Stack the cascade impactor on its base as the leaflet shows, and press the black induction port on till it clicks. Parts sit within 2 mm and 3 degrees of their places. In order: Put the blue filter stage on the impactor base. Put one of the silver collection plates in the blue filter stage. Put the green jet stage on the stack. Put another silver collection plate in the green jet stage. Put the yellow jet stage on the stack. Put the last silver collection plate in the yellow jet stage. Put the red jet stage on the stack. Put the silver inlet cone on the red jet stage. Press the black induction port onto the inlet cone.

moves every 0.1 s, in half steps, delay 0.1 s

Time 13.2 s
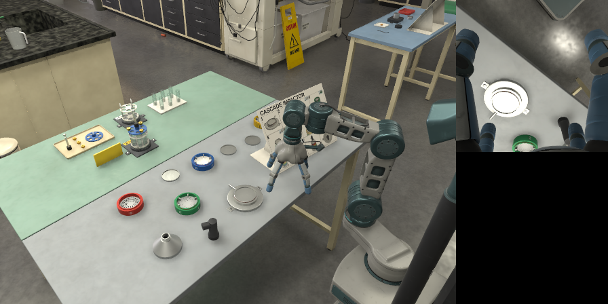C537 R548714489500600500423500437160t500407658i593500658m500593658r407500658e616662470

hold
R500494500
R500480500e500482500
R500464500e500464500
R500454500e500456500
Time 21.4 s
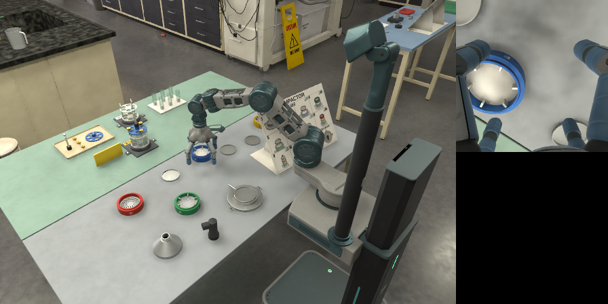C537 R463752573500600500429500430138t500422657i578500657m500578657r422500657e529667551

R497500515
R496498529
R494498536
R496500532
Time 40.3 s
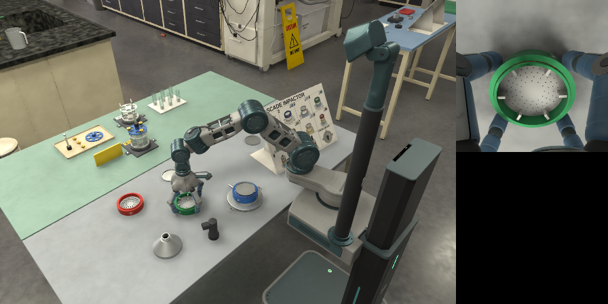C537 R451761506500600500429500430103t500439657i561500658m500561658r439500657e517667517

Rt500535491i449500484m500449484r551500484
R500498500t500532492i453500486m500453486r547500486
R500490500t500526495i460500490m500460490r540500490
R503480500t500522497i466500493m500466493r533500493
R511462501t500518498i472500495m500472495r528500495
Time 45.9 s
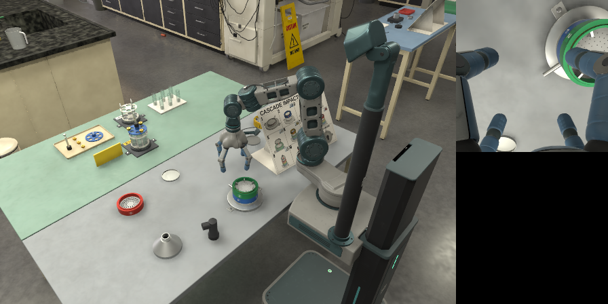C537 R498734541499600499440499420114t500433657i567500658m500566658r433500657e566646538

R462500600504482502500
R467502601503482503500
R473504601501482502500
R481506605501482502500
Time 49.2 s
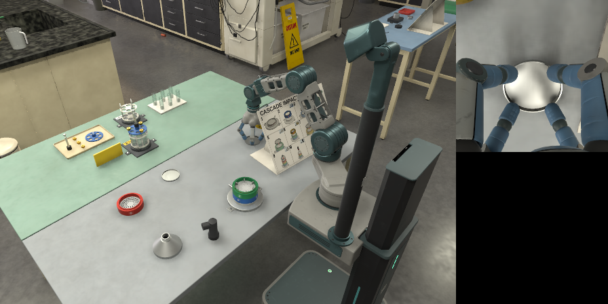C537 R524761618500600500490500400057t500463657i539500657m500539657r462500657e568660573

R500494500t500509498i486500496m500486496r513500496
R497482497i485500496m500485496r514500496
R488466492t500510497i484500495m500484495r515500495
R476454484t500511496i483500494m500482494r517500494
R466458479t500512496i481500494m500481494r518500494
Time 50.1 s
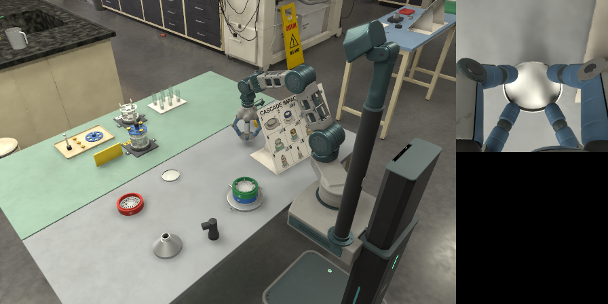C537 R516751613500600500491500400057t500463657i539500657m500539658r462500657e566657569

hold
R481492487
R460482474
R440474459
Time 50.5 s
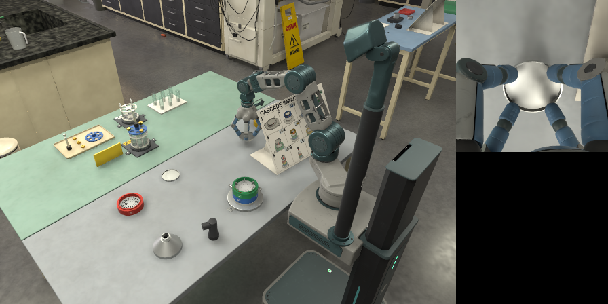C537 R515750612500600500490500400057t500463657i539500658m500539658r462500657e565657568

R428472449
R427470439
R432470429
R446472420
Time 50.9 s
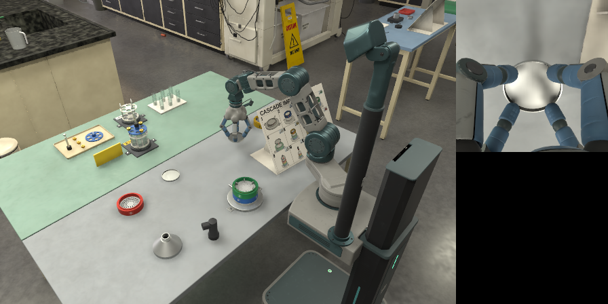C537 R501744602500600500490500400057t500463657i539500658m500539658r462500657e558657563

R458472413
R472474408
R484476404
R495478402
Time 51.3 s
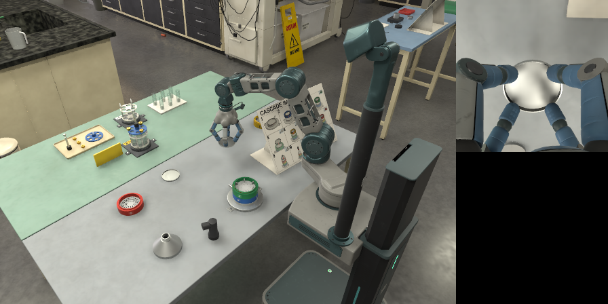C537 R491738583500600500490500400057t500463657i539500658m500539658r462500657e555654554

R503478401
R508480401
R513480400
R517482402
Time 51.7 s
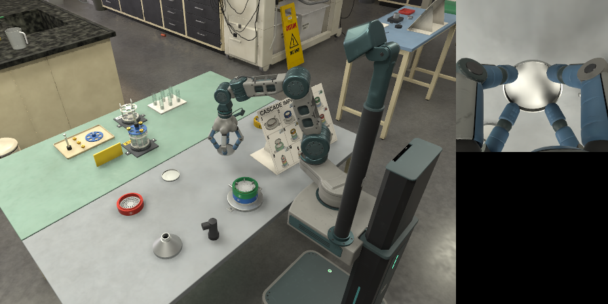C537 R491734562500600500490500400057t500463657i538500658m500539658r462500657e559650545

R522484403
R526486404
R533488406
R539496407
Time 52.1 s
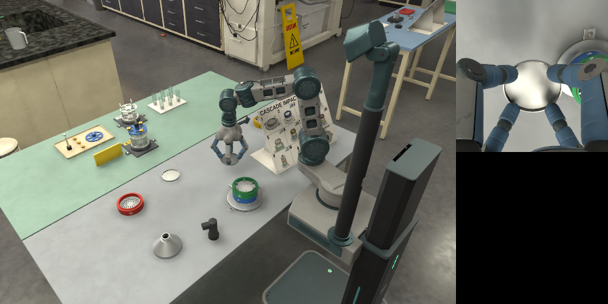C537 R496730540499600500490500400057t500463657i539500658m500539658r462500657e566647538

R543504411
R543516421
R542524435
R536524456
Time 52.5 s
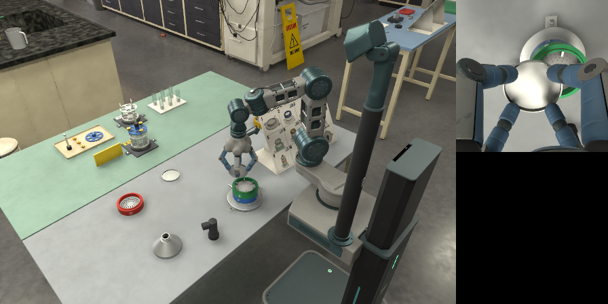C537 R505731521499600500490500400057t500463657i538500658m500539658r462500657e573645535

R525518474
R512510487
hold
hold
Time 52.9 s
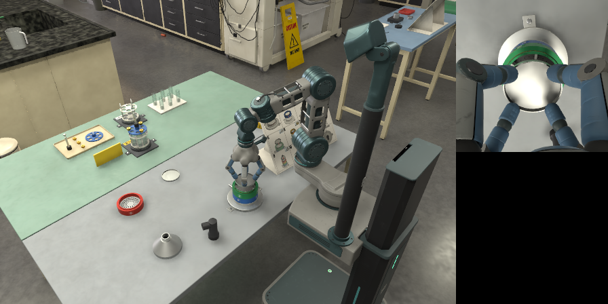C537 R511735515500600500490500400057t500463657i538500658m500539658r462500657e575645535

hold
hold
R500512503t500511496i483500494m500482494r516500494
R500524503t500509497i486500495m500486495r513500496
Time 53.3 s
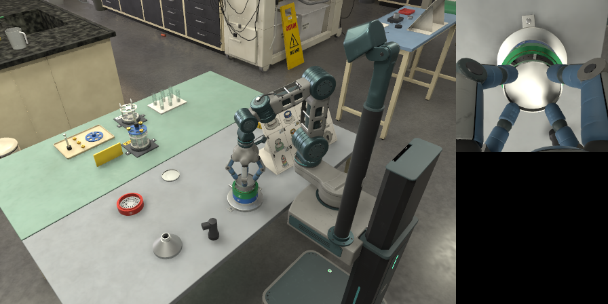C537 R511735515500600500490500400057t500463657i538500658m500539658r462500657e575645535

R500526500t500507498i489500497m500488497r511500497
R500518500t500506498i490500497m500490497r509500497
R500512500t500505499i492500498m500491498r507500498
R500508500i493500498m500492498
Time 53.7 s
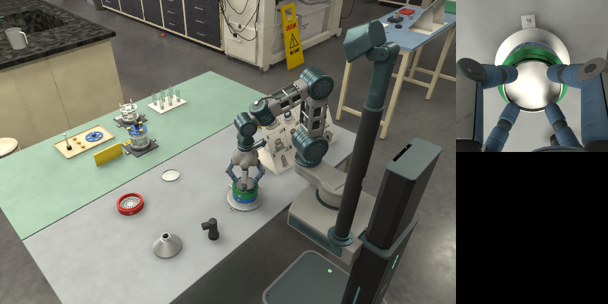C537 R511740515500600500490500400057t500463657i539500657m500539658r462500657e573645535

Rt500504499m500493498r506500499
Ri494500498m500494498r505500499
hold
Ri495500499
Rt500503500m500495499r504500499
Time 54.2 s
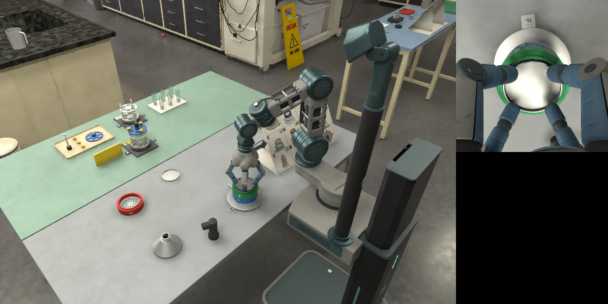C537 R511741515500600500490500400057t500463657i538500657m500539657r462500657e573645535

R500498500t500493501i506500501m500505501r494500501
R500494500t500473502i525500502m500524502r474500502
R500484503t500461500i538500500m500538500r461500500
R496474508t500466499i535500499m500535499r465500499
R486472533500504500500
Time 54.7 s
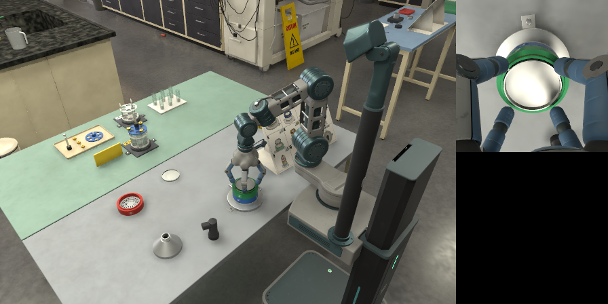C537 R511740515500600500491500400097t500440659i557500660m500557660r443500659e573645535

R472476557500508500500
R462482579500512500500
R457488591501514502500
R454492597501516502500e467508520
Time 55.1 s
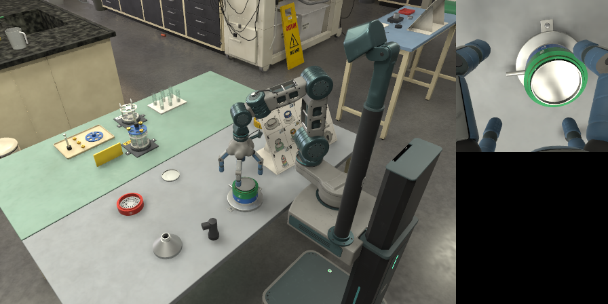C537 R505735526500600499485499401138t500422658i578500658m500578658r422500657e573646536

R454496597501518502500
R455498598501518502500
R455498598501518502500
R460500602501520502500
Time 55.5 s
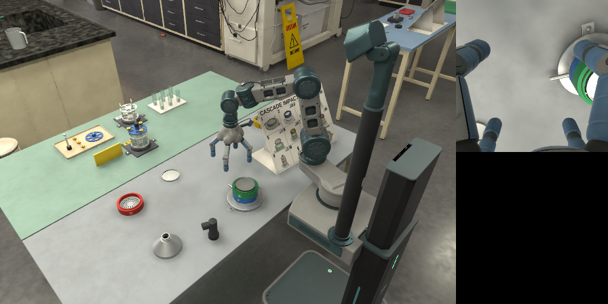C537 R495733547499600500473499404138t500421658i578500657m500578657r422500657e564648541

R467500604501522502500
R474502603501522502500
R480502603503520503500
R493504606504520502500
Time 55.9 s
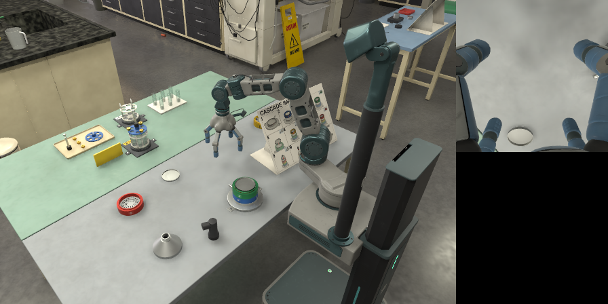C537 R488733569500600500458499409138t500421658i578500657m500578657r422500657e555652548

R507506607503522500500
R523508604501524502500
R536508601501524502500
R547508596503522503500
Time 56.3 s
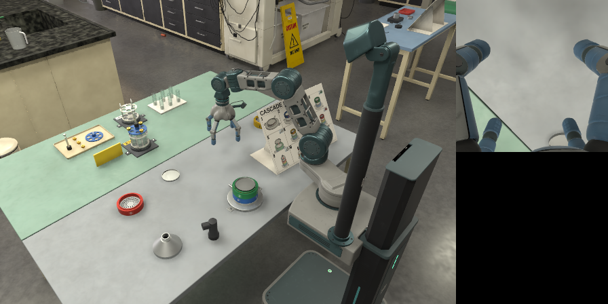C537 R489735592499600500444500417138t500421658i578500657m500578657r422500657e551656557

R553512591501522502500
R558512590501522502500
R561512590503522500500
R561512587503520500500
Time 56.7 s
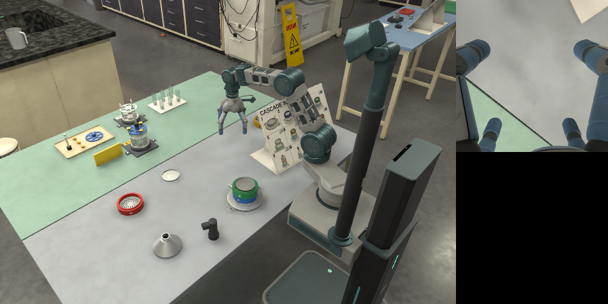C537 R500737613498600501431500427138t500421658i578500657m500578657r422500657e555659567

R564514585501520502500
R564514585501520502500
R567514585502520499500
R567516582502518499500
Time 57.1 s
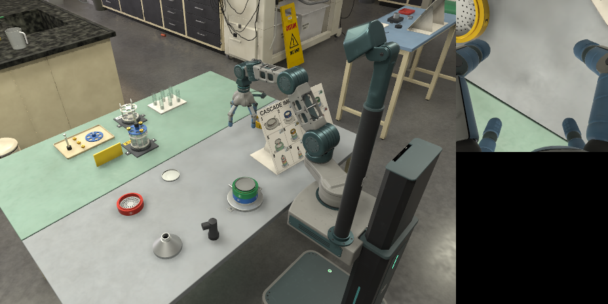C537 R514740632498600502421500439138t500421658i578500657m500578657r422500657e560662576

R568518581501518502500
R570522580501518502500
R569528575503516500500
R562532568503512500500
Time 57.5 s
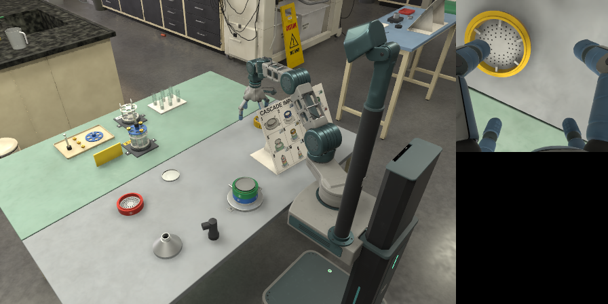C537 R528744650498600502413500450138t500421658i578500657m500578657r422500657e565669586

R553530557502510499500
R538526541500508500500
R523520527501506502500
R513510512
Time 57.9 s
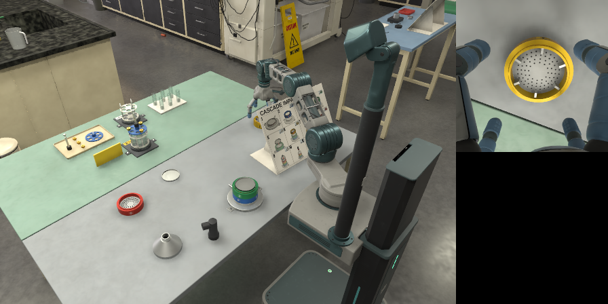C537 R540750662499600502410500457138t500421658i578500657m500578657r422500657e569677594

hold
hold
hold
R497500490499500498500
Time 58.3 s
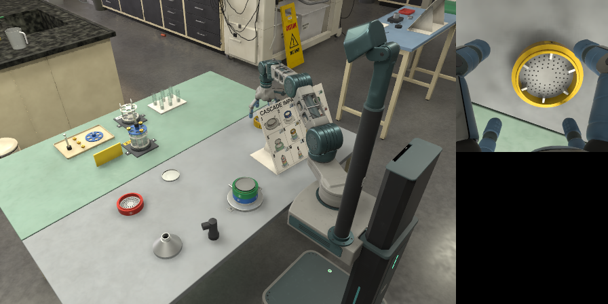C537 R542751664498600503409500458138t500421658i578500657m500578657r422500657e570678595

R496500480496500498500
R492498475496500498500
R495498478496500498500
R497500487
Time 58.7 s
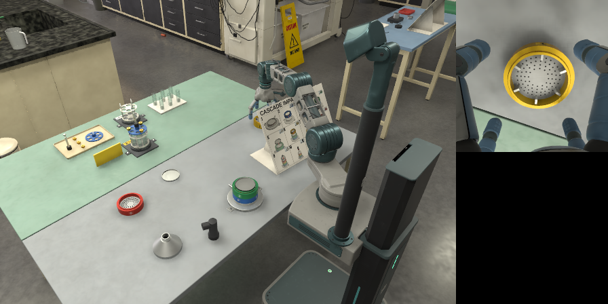C537 R541751660499600501409500458138t500421658i578500657m500578657r422500657e569676594

hold
hold
hold
R502522499t500512500i488500500m500488500r512500500
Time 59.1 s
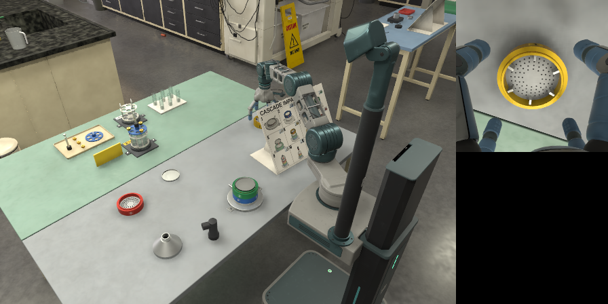C537 R540751659500600500409500458138t500421658i578500657m500578657r422500657e569675593

R502544499
R500544500t500511500i488500500m500488500r512500500
R500532500t500511500i488500500m500488500r512500500
R502518499t500503500i496500500m500496500r505500500
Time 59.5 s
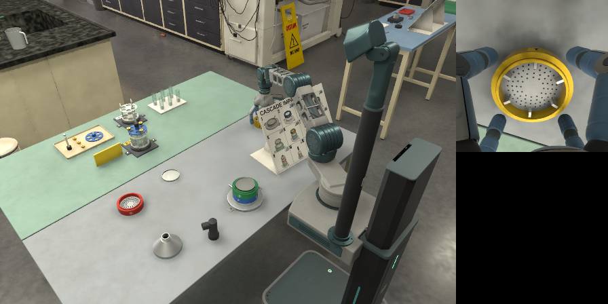C537 R540759658500600500409500458115t500433658i567500658m500567658r433500657e569677594

R500508500t500514499i479500499m500479499r521500499
R500502500t500505500i495500500m500495500r505500500
Rt500503500i495500500m500495500r505500500
Rt500515498i476500496m500476496r525500496
R500498500t500528495i457500489m500458489r543500489
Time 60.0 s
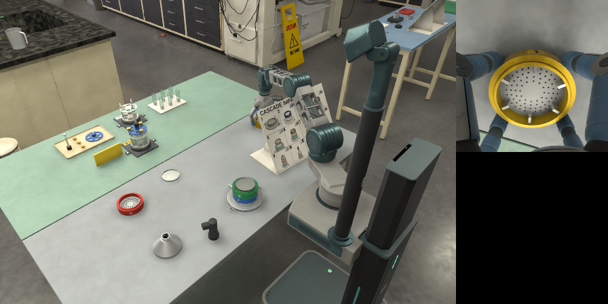C537 R540761658500600500409500458101t500440657i560500658m500560658r441500658e569677594

R500492500t500533492i450500484m500450484r551500484
R499480498t500529494i455500487m500455487r545500487
R488466486t500524496i462500491m500462491r538500491
R477458475t500519497i468500494m500468494r532500493
R467464467t500516498i473500495m500473495r527500495e493478480
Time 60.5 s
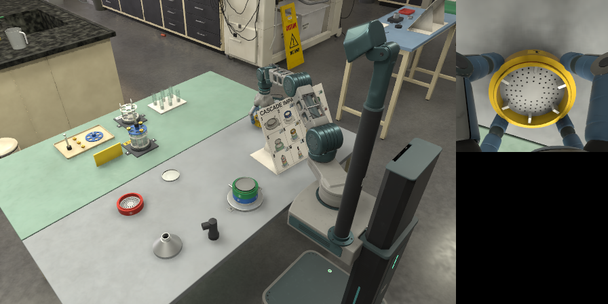C537 R540757657500600500409500459098t500442657i559500657m500559657r442500658e569675593

R470476468t500514498i476500496m500476496r524500496
R483488480t500513499i477500497m500477497r523500497
Rm500478497
R499498498m500477497
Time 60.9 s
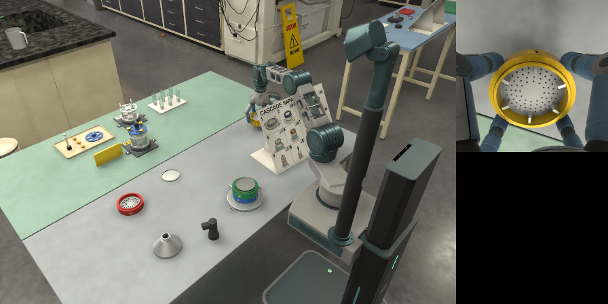C537 R534752651500600501409500459099t500441657i559500657m500559657r441500658e567671589

Rt500515498i475500496m500475496r525500495
R497498497t500516498i473500496m500474496r527500495
R483494483
R466488463
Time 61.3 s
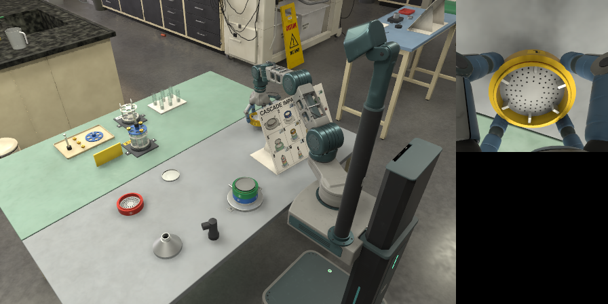C537 R534752651500600500409500459099t500441657i559500657m500559657r441500657e567671589

R448482445i474500496r526500496
R435480432499500498500
R427480426
R424480423t500515499i475500497m500476497r525500496
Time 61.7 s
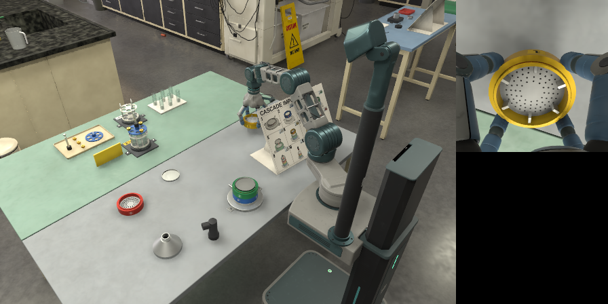C537 R523749640500600500409500459099t500441657i559500657m500559657r441500658e563666582

R423478424
R424476426
R422476427i474500496m500475496
R422476427t500516498m500474495r527500495
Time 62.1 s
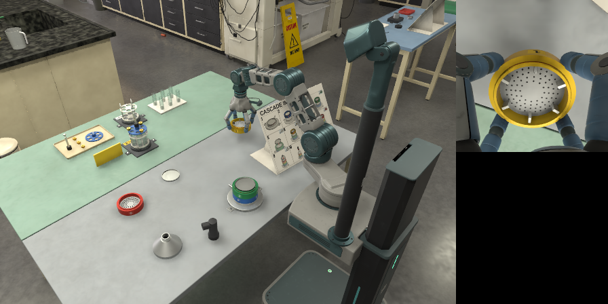C537 R507745624500600500409500459099t500441657i560500658m500559658r441500658e555662573

R427474423i473500495m500473495
R435474416
R452474407
R470476400
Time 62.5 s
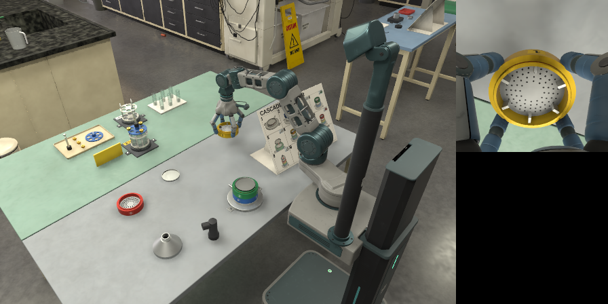C537 R491740607500600500409500459099t500441657i559500658m500559657r441500657e547660564

R490478396i474501496m500474496r526501495
R503480392
R513484392
R522486393
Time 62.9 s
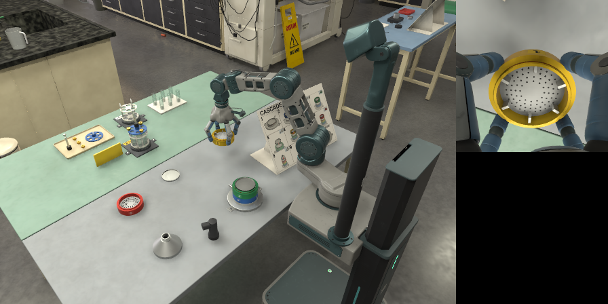C537 R488735584500600500409500459099t500441657i559500658m500559657r441500657e550654552

R529486395e547478460
R533486396
R537488398
R537490398
